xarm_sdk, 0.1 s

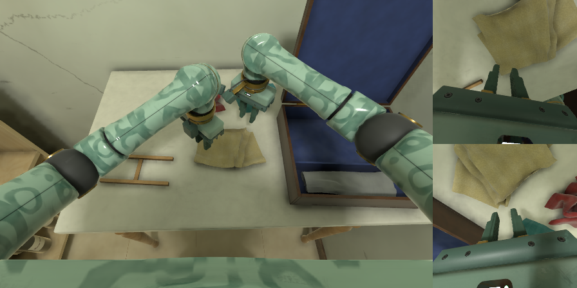R 537 -94 78, -1 0 -100, 60 80 0, 24. L 448 37 73, 1 0 -100, -71 -71 -1, 23. Base. Head 0 58. Camera 133 0 565, 53 0 -85, 0 -100 0
right.set_servo_cartesian([537.2, -93.9, 78.4, -179.8, -0.3, 142.9])
right.set_gripper_position(187)
left.set_servo_cartesian([447.8, 37.2, 72.8, -179.5, -0.1, -45.1])
left.set_gripper_position(178)
base.move(0.0, 0.0, 0.0)
head.move(0.0, 58.0)

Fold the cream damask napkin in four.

right.set_servo_cartesian([539.3, -98.9, 77.5, -179.8, -0.3, 137.9])
left.set_servo_cartesian([459.7, 40.2, 71.9, -179.4, -0.2, -52.2])
base.move(0.0, 0.1, 0.0)
